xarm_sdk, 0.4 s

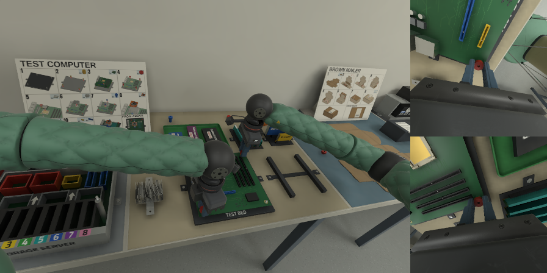R 711 -110 848, -1 0 -100, 99 -12 -1, 20. L 495 106 848, 0 0 -100, -98 -17 0, 19. Base. Camera 208 247 1380, 72 -27 -64, -23 -96 14
right.set_servo_cartesian([710.8, -109.7, 848.3, -179.6, 0.0, 82.8])
right.set_gripper_position(151)
left.set_servo_cartesian([494.8, 105.7, 848.2, 179.9, -0.1, -80.0])
left.set_gripper_position(150)
base.move(0.0, 0.0, 0.0)

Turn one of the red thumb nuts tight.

right.set_servo_cartesian([710.5, -109.0, 847.8, -179.8, 0.0, 119.1])
right.set_gripper_position(250)
left.set_servo_cartesian([495.6, 107.1, 847.2, 180.1, 0.3, -43.2])
left.set_gripper_position(231)
base.move(0.0, -0.1, 0.0)
